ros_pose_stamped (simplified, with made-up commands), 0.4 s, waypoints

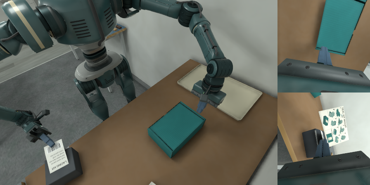R 228 -413 890, 94 25 -22, 23 -4 97, 0. L 573 159 929, 0 -17 -98, -100 1 -1, 0. Base. Camera 703 -227 1459, -56 37 -74, 64 76 -11
right_pose: {position: {x: 0.2279, y: -0.4127, z: 0.8896}, orientation: {x: 0.505, y: 0.594, z: 0.515, w: 0.356}}
right_gripper: {position: 0.0002}
left_pose: {position: {x: 0.5732, y: 0.1595, z: 0.9289}, orientation: {x: 0.701, y: -0.708, z: 0.063, w: 0.060}}
left_gripper: {position: 0.0000}
base: {forward: 0.0000, left: 0.0000, turn_left: 0.000}

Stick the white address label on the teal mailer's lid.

right_pose: {position: {x: 0.2319, y: -0.3695, z: 0.9419}, orientation: {x: 0.498, y: 0.595, z: 0.521, w: 0.356}}
right_gripper: {position: 0.0001}
left_pose: {position: {x: 0.5731, y: 0.1594, z: 0.9289}, orientation: {x: 0.701, y: -0.708, z: 0.063, w: 0.060}}
base: {forward: -0.0002, left: 0.0000, turn_left: 0.000}
